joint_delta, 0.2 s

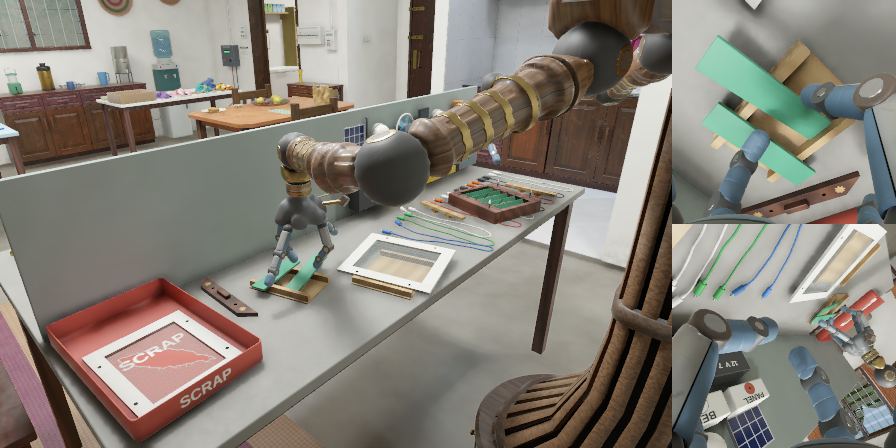R joints 64 71 -95 123 96 -57 -36, 554 -66 1021, 1 71 -71, 1 71 71, 21, tips 0 -21 179, 146 0 158, 0 20 178, -146 0 158. L joints 84 75 -101 103 74 -82 39, 568 535 869, 1 -4 -100, -96 -30 0, 48, tips 0 34 179, 143 0 160, 0 -34 179, -143 0 160. Torso joints 362. Base. Camera -245 1143 1397, 69 -61 -39, -67 -74 -3

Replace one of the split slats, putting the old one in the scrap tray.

R500500500500500500500501t500500499i500500500m500500500r499500500 L483497498500504508507500t500500500i503500497m500500500r497500497 B500500500
